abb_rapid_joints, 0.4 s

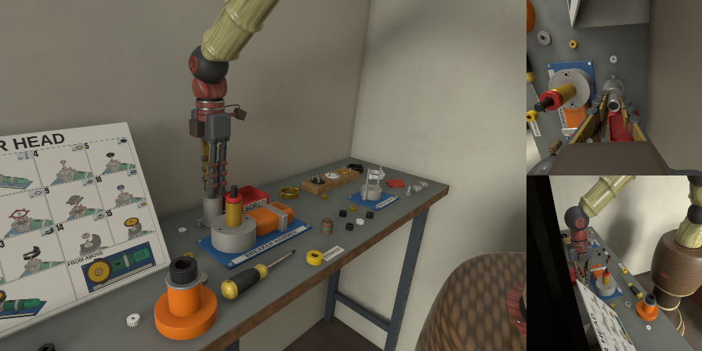R joints 13 32 27 70 0 51 -87, 696 -156 101, 0 0 -100, 96 -28 0, 22. Torso joints 262. Camera 212 401 411, 49 -80 -36, -85 -53 3
MoveAbsJ [13.3,32.0,26.9,70.4,0.1,50.6,-87.0], vmax, fine, tool0;
g_MoveTo 22.2;
Set_torso [261.7];

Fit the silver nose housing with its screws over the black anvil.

MoveAbsJ [13.3,30.7,26.2,70.7,0.1,52.2,-87.6], vmax, fine, tool0;
g_MoveTo 9.9;
